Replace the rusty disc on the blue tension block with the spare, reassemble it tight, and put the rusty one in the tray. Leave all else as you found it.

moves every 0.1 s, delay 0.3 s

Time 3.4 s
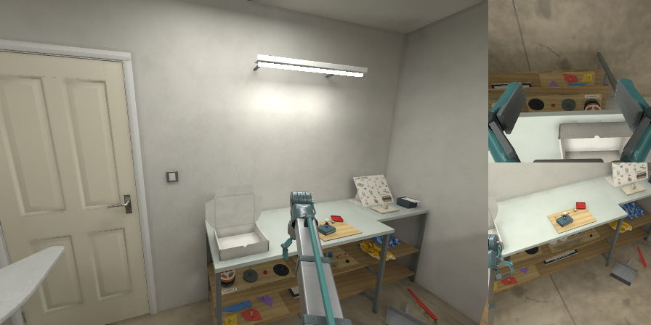C511 R552624415500600500404500471096e549578393

hold
B500499500
B500495501
B500489501
B500482502
B500477502
B500472503
B500467504
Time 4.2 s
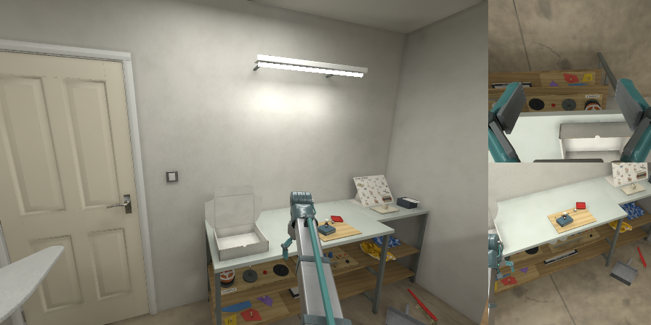C510 R551624415500600500404500471096e548577393

B500462504
B500457504
B500452505
B499448506
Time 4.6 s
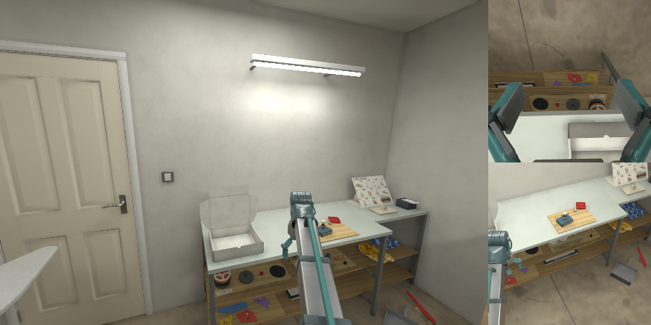C510 R554623415500600500405500470096e551577393

B499445506
B499441506
B499438507
B498435507
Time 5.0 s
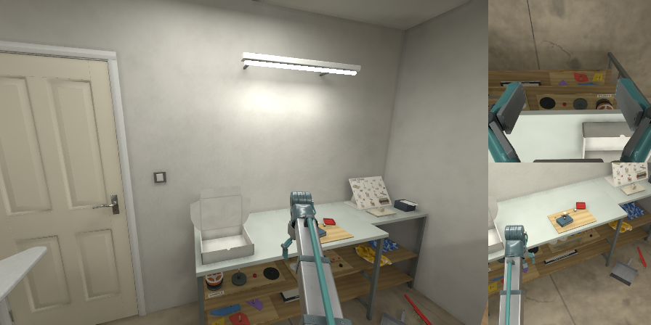C511 R554629415500600500404500471096e551582393

B497432507
B498430507
B497428508
B496427508
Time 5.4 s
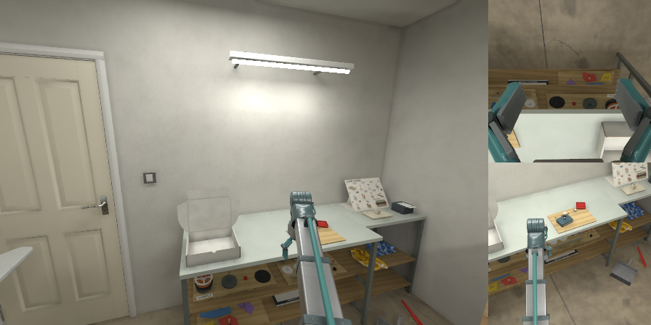C510 R556625414500600500404500471096e553579391

B496426508
B495426508
B495426508
B495426508
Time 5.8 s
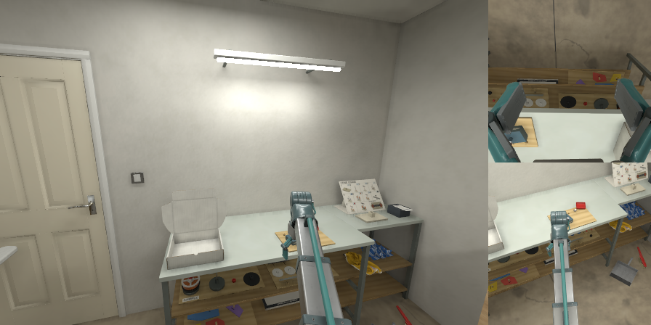C511 R559627414500600500405500469096e556581392

B494427508
B494428507
B494430507
B493432507
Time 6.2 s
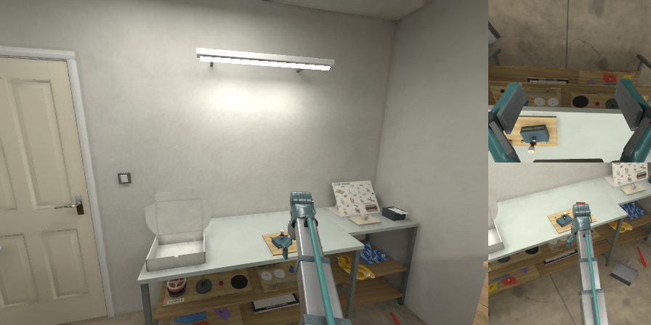C510 R556622413500600500405500470096e553576390

B493435507
B493438507
B493442507
B494445506
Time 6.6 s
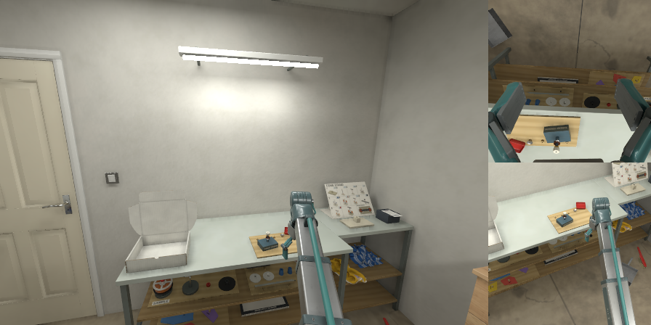C511 R556628417500600500404500470096e553582395

B494449505
B494453505
B494458505
B495462504
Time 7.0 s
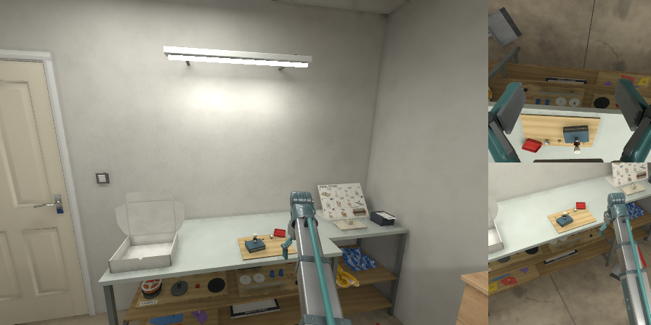C510 R557627414500600500404500471096e554581391

B496467503
B496472503
B496478503
B497484502
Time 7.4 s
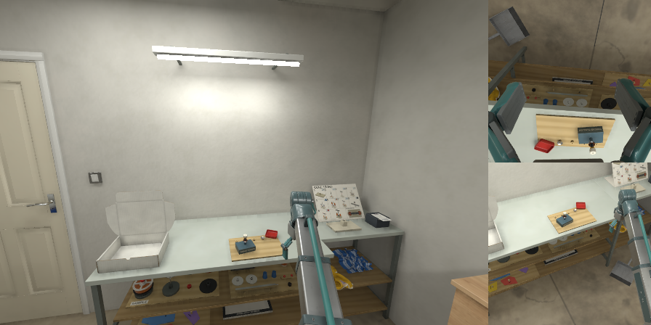C510 R554624415500600500405500470096e551578393

B499489501
B500494500
hold
hold
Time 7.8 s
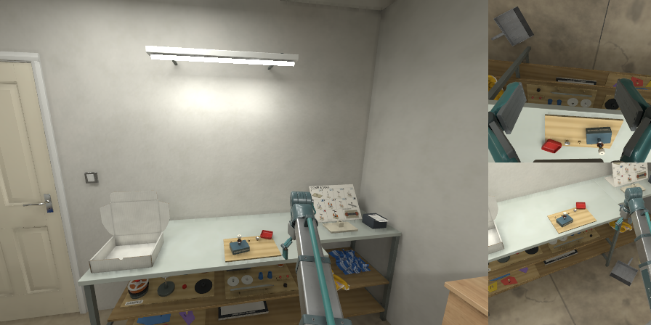C510 R553623414500600500404500471096e550577391

hold
hold
hold
R499500501500501500460
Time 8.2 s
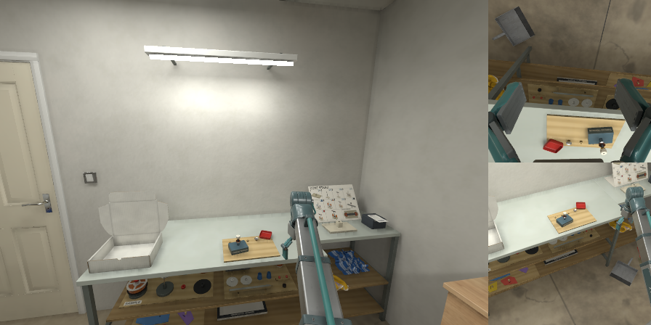C511 R553625414500600500404500471096e551579391

R495501505500504500460
R490502510500509500460
R483504518500514500460
R477505524500519500460
R472506531500522500471
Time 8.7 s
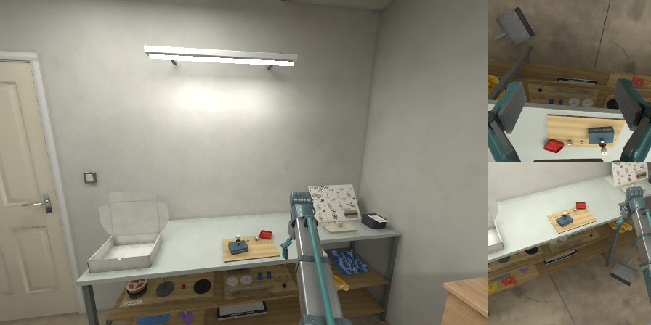C511 R553625414500600500404500472092e550579392

R469507534500523500500
R468508537500523500500
R468509538500523500500
R469508539500523500500
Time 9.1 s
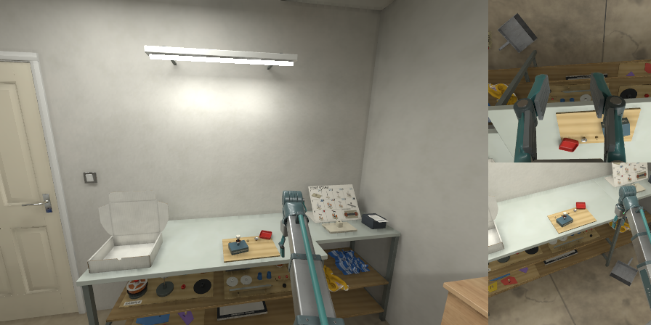C511 R546627421500600500400500492041e544580399

R470508539501523500500
R471509540501523501500
R471509540501522501500
R471509540500522501500
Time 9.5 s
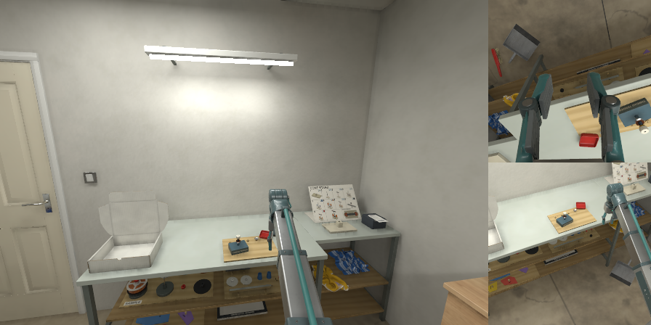C511 R535630434501600499402501520039e534582412

R472509541500523500500
R473508541500523500500
R474509542500523500500
R474509542500523500500
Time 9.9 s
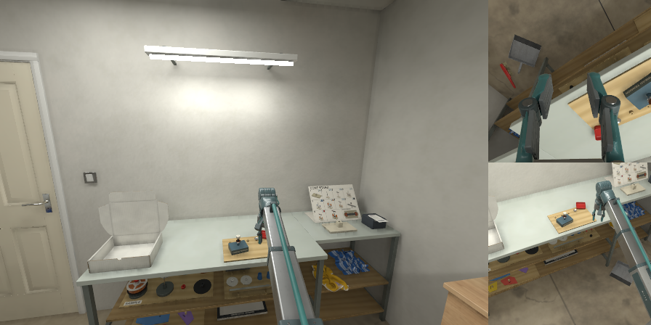C511 R525633448500600500411500545039e526584425

R475509543500523500500
R476509543501523500500
R477509544501522500500
R478510544501522500500
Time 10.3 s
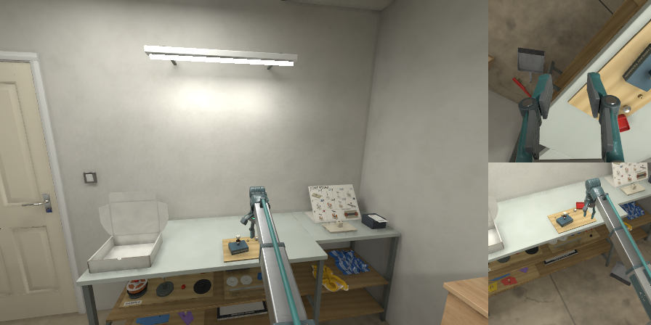C511 R515636463500600499427501568039e517586439

R479509544500523500500
R480509545500523500500
R480510545500523500500
R481510546501522500500
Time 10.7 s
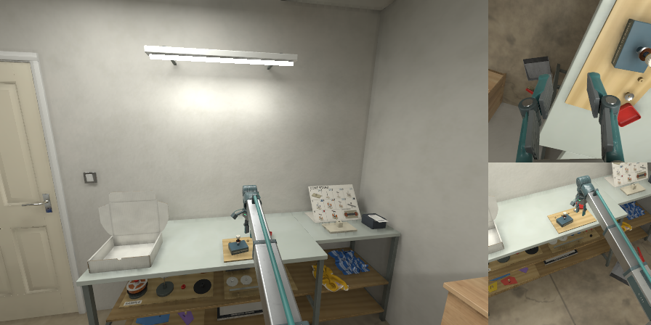C511 R507639478500600500448500586039e510589454

R482509545501523500500
R484509545501523501500
R486509543500523501500
R488508537500523500500
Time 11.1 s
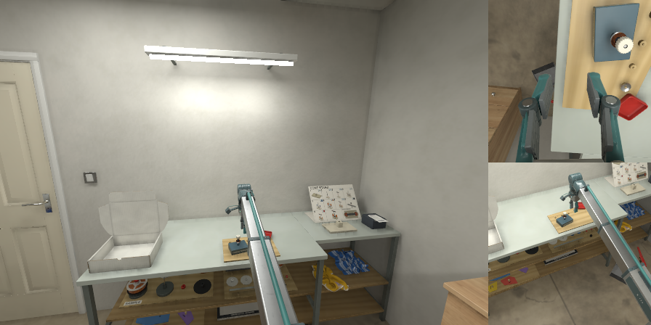C511 R500642494500600500474501596039e503591470

R491506530500522500500
R494504522501519500500
R496502515501515500500
R497501508500509500500
